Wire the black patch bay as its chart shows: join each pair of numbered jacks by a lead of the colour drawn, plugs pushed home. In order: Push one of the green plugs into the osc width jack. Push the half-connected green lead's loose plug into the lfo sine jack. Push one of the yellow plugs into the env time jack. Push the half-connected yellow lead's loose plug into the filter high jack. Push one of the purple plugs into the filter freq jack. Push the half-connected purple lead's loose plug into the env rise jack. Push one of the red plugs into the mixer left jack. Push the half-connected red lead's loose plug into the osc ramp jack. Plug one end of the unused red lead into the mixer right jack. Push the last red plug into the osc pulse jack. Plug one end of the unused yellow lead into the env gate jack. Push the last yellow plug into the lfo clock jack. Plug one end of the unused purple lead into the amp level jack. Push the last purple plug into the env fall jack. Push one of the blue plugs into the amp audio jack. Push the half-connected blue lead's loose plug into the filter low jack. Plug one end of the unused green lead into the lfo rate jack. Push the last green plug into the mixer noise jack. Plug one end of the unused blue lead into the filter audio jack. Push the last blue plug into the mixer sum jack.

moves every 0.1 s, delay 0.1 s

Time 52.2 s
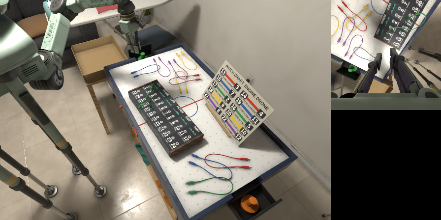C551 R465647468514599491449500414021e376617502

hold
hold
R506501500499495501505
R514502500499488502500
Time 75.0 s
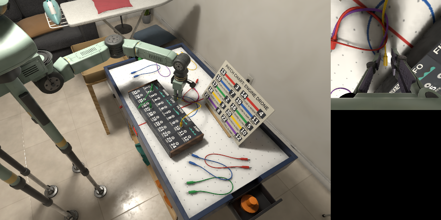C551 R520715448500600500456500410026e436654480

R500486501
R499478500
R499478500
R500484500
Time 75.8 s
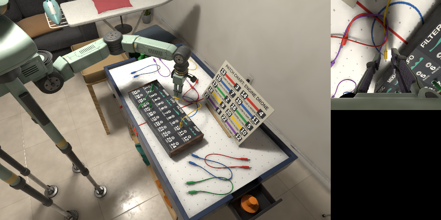C551 R520705448500600500456500410026e436649480

R498509501
R497517502
R497521502
R498518501
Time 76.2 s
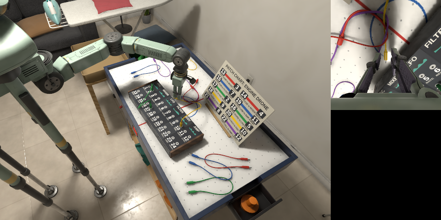C551 R520709448500600500456500410026e435651481

R499512500
hold
R500500500
hold
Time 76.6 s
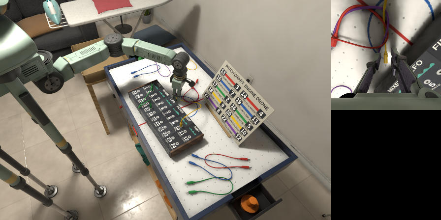C551 R519713448500600500456500410026e435653481

hold
hold
hold
R500501500
R500504500
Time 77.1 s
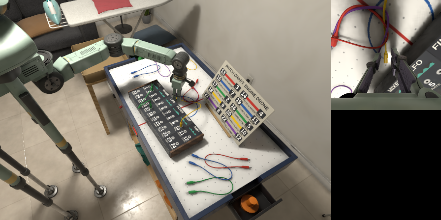C551 R519713448500600500456500410026e435653482

R500506500
R500506500
R500506500
R500500500
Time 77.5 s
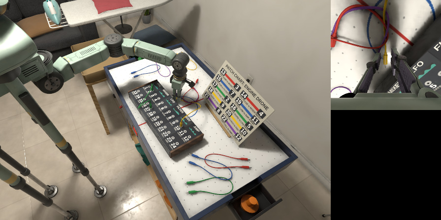C551 R519714448500600500456500410026e435654481

hold
R500499501
hold
hold
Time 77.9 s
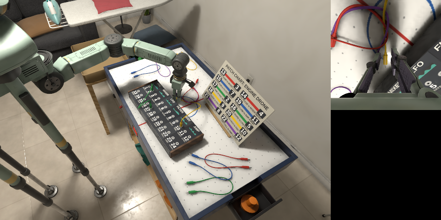C551 R519714448500600500456500410026e435654482

hold
hold
hold
hold
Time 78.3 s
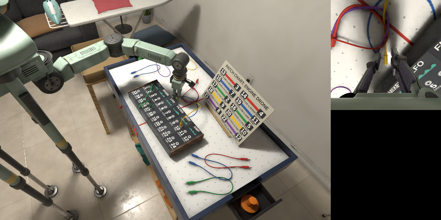C551 R519714448500600500456500410026e435654482

R501492500
R501483500500499500500
R501477500
R500478500
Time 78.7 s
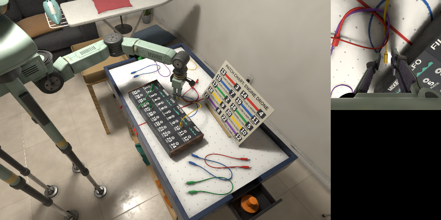C551 R519711448500600500457500410026e435652481

R500486501
R500495500
hold
hold
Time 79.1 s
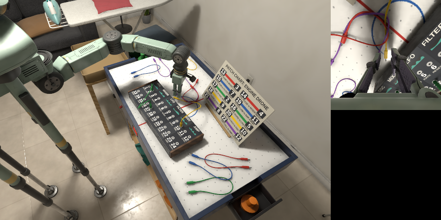C551 R520705448500600500457500410026e435649481

R500492500
R500482500
R500467500
R500456500
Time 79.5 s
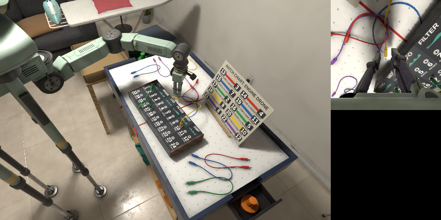C551 R520700448500600500457500410026e435647481

R500449500
R500450500
R500462500
R500474500
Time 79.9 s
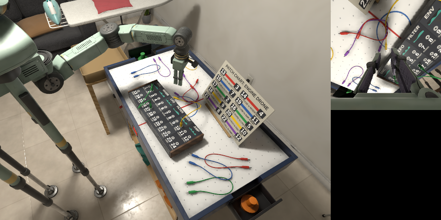C551 R519682449500600500457500410026e435637478

R500488500
hold
hold
hold
R498508501500500500491
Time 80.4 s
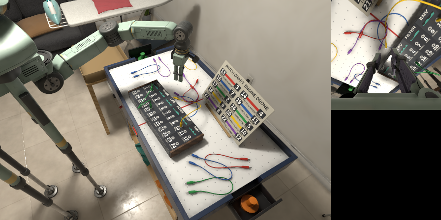C551 R520675448500600500457500410026e436634477

R496516502
R494528504
R493537504500501500500
R493543504
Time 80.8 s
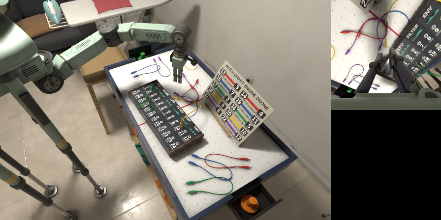C551 R518681449500600500457500410017e434637479

R494544503
R497539501
R499531500
R500521500
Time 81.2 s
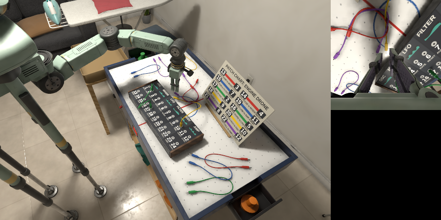C551 R516699450500600500456500410017e432645484

R500514500
hold
R500502500
hold
